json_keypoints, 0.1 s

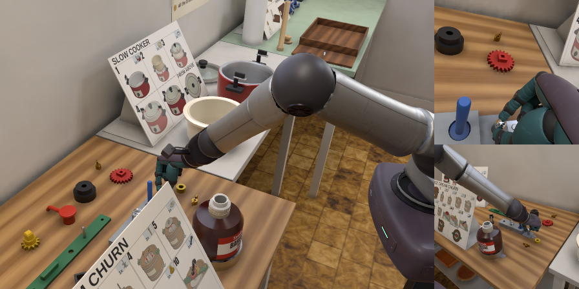R 636 -165 43, 22 18 -96, 63 -78 0, 5, tips 15 30 124, 16 56 125, 6 44 71, -10 40 63, -21 40 57. Base. Camera 499 711 795, 0 -83 -56, -100 -5 7
{"arm": {"points": [608.5, -187.2, 157.6, 627.8, -155.5, 42.8, 643.3, -174.8, 42.7], "thumb": [14.8, 30.0, 124.4], "index": [16.4, 55.9, 125.5], "middle": [6.4, 43.5, 70.5], "ring": [-9.9, 40.2, 62.7], "little": [-20.9, 39.8, 56.5]}, "base": [0.0, 0.0, 0.000]}

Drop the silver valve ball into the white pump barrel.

{"arm": {"points": [606.3, -184.3, 199.9, 627.1, -154.4, 85.1, 639.6, -170.0, 85.1], "thumb": [15.9, 42.0, 120.5], "index": [17.8, 44.1, 121.3], "middle": [6.4, 43.5, 68.3], "ring": [-9.9, 40.2, 59.7], "little": [-20.9, 39.8, 54.5]}}
